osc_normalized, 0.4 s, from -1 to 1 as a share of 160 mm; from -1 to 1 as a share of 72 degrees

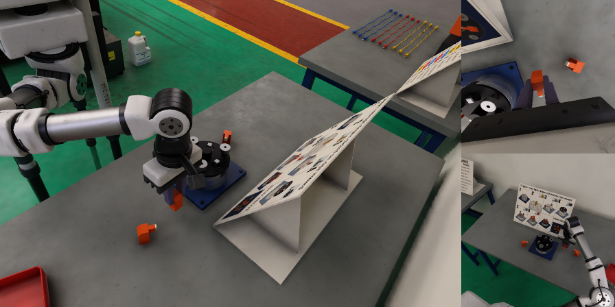R 741 8 925, 1 0 -100, 7 -100 0, 21. Base. Camera 1065 -232 1467, -44 55 -71, 70 70 12

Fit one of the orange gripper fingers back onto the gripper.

[-0.023, 0.260, 0.350, 0.000, 0.000, 0.000, 0.82, 0.000, 0.000, 0.000]
